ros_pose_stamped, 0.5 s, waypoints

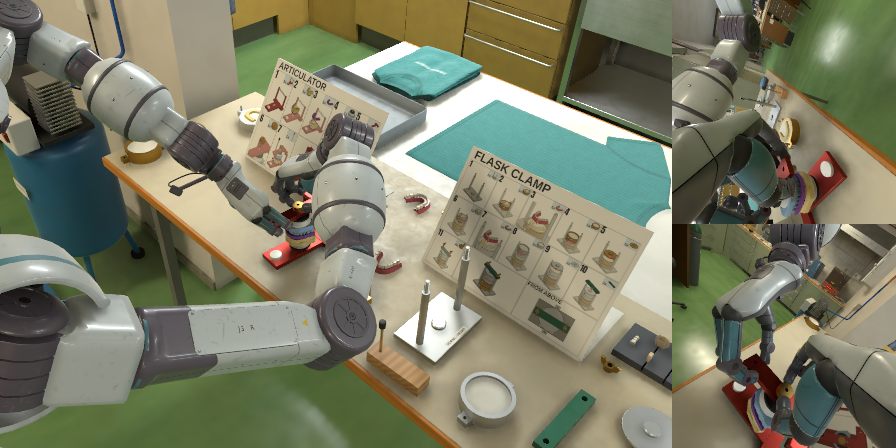R 730 81 125, -1 2 -100, -28 96 2, 11, tips 25 35 133, 26 77 135, 9 56 81. L 656 83 122, 58 -4 -81, 7 100 0, 27, tips 21 -33 153, 30 -80 155, 6 -80 154. Base. Camera -7 -818 1051, 53 55 -64, 72 -69 0
right_pose: {position: {x: 0.7304, y: 0.0813, z: 0.1249}, orientation: {x: 0.139, y: -0.990, z: -0.009, w: 0.002}}
right_gripper: {position: 0.0108}
right_thumb: {thumb_x: 0.0247, thumb_y: 0.0353, thumb_z: 0.1334}
right_index: {index_x: 0.0264, index_y: 0.0771, index_z: 0.1354}
right_middle: {middle_x: 0.0085, middle_y: 0.0558, middle_z: 0.0806}
left_pose: {position: {x: 0.6559, y: 0.0825, z: 0.1220}, orientation: {x: 0.034, y: 0.952, z: -0.012, w: 0.305}}
left_gripper: {position: 0.0265}
left_thumb: {thumb_x: 0.0212, thumb_y: -0.0333, thumb_z: 0.1530}
left_index: {index_x: 0.0302, index_y: -0.0800, index_z: 0.1548}
left_middle: {middle_x: 0.0058, middle_y: -0.0805, middle_z: 0.1544}
base: {forward: 0.0000, left: 0.0000, turn_left: 0.000}

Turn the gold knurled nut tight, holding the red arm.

right_pose: {position: {x: 0.7303, y: 0.0814, z: 0.1245}, orientation: {x: 0.139, y: -0.990, z: -0.009, w: 0.002}}
right_gripper: {position: 0.0067}
right_thumb: {thumb_x: 0.0087, thumb_y: 0.0385, thumb_z: 0.1336}
right_index: {index_x: 0.0413, index_y: 0.0744, index_z: 0.1354}
right_middle: {middle_x: 0.0085, middle_y: 0.0558, middle_z: 0.0846}
left_pose: {position: {x: 0.6556, y: 0.0826, z: 0.1221}, orientation: {x: 0.034, y: 0.952, z: -0.012, w: 0.305}}
left_gripper: {position: 0.0121}
left_thumb: {thumb_x: 0.0230, thumb_y: -0.0507, thumb_z: 0.1486}
left_index: {index_x: 0.0296, index_y: -0.0690, index_z: 0.1517}
left_middle: {middle_x: 0.0060, middle_y: -0.0755, middle_z: 0.1529}
base: {forward: 0.0000, left: 0.0002, turn_left: 0.000}
